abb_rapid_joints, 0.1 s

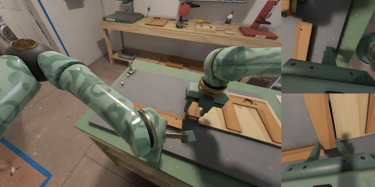R joints 128 51 -116 127 126 -91 117, 417 -211 75, 1 0 -100, -33 -94 0, 49. L joints 109 6 -103 131 88 -82 45, 317 -72 34, 22 -33 -92, -90 29 -32, 0. Torso joints 243. Base. Head 0 47. Camera 186 0 418, 69 0 -73, 0 -100 0
T_ROB_R: MoveAbsJ [128.5,50.7,-116.4,126.6,126.5,-90.6,117.2], vmax, fine, tool0;
T_ROB_R: g_MoveTo 49.2;
T_ROB_L: MoveAbsJ [109.1,5.6,-102.6,130.6,87.6,-81.5,44.9], vmax, fine, tool0;
T_ROB_L: g_MoveTo 0.0;
Set_torso [243.4];
Set_base [0.0,0.0,0.0];
Set_head [0.0,46.6];

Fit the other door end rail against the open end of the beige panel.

T_ROB_R: MoveAbsJ [127.5,51.1,-116.6,126.7,125.1,-90.1,117.0], vmax, fine, tool0;
T_ROB_R: g_MoveTo 39.2;
T_ROB_L: MoveAbsJ [107.6,5.3,-103.8,129.8,86.4,-81.1,44.5], vmax, fine, tool0;
T_ROB_L: g_MoveTo 0.5;
Set_torso [242.6];
